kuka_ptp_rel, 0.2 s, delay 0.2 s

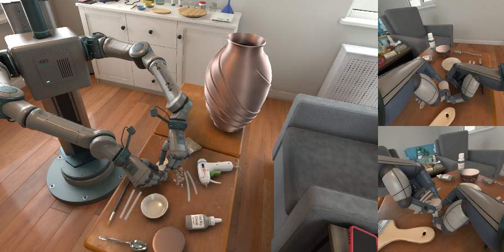R joints 92 3 66 47 -85 -21 87, 757 123 19, 13 72 -68, 98 -17 1, 8, tips 15 26 121, 15 66 123, 7 33 78, -8 29 71, -16 30 61. L joints 100 25 61 42 -20 -51 10, 758 131 55, -9 -48 -87, -98 18 0, 3, tips 15 -31 121, 16 -64 122, 6 -33 81, -8 -30 73, -17 -31 64. Torso joints 526. Camera 1169 -124 661, -57 49 -65, 62 78 5

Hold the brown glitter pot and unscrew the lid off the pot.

R: PTP_REL {A1 -0.03, A2 0.04, A3 0.04, A4 -0.01, A5 0.04, A6 0.02, A7 -0.09}
R: GRIP(0.2)
R: SET_thumb({thumb_x 0.1, thumb_y 7.6, thumb_z -2.0})
R: SET_index({index_x 1.4, index_y -7.4, index_z -1.9})
R: SET_middle({middle_x 0.1, middle_y -0.3, middle_z -1.2})
R: SET_ring({ring_x 0.1, ring_y 0.7, ring_z -1.1})
R: SET_little({little_x 0.0, little_y 1.1, little_z 0.5})
L: PTP_REL {A1 7.62, A2 -0.40, A3 -11.45, A4 9.72, A5 -6.25, A6 11.64, A7 14.29}
L: GRIP(0.0)
L: SET_thumb({thumb_x -2.0, thumb_y 13.0, thumb_z 8.0})
L: SET_index({index_x -3.1, index_y -14.4, index_z 7.1})
L: SET_middle({middle_x 0.2, middle_y 1.0, middle_z -2.3})
L: SET_ring({ring_x 0.2, ring_y 0.6, ring_z -2.3})
L: SET_little({little_x 0.1, little_y 0.4, little_z -1.3})
